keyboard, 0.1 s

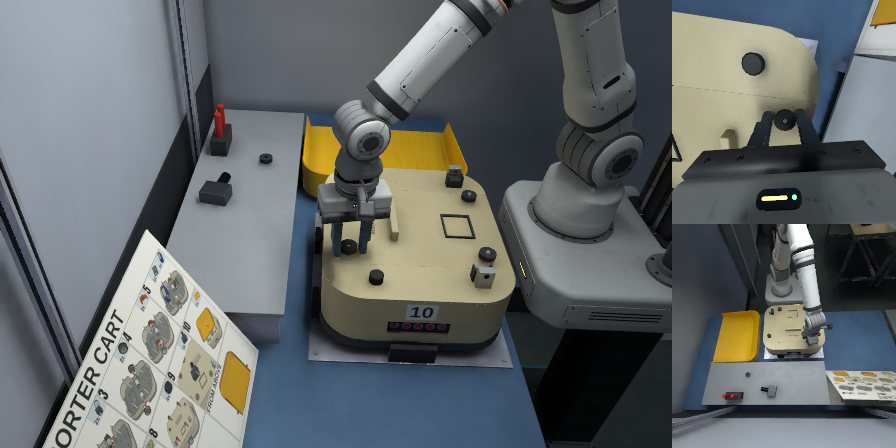R 58 612 695, 0 100 0, -98 0 -21, 35. Base. Camera 769, 4 63 78, 100 -6 0

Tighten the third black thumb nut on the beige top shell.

> q12
